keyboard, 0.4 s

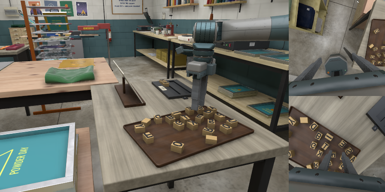R 198 301 703, 0 100 1, 62 0 78, 41. L 364 143 316, 0 100 0, -64 0 77, 128. Base. Camera 361, 0 35 94, 100 1 0

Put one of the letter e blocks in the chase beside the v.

R> d4 f5 s15 k1 q2
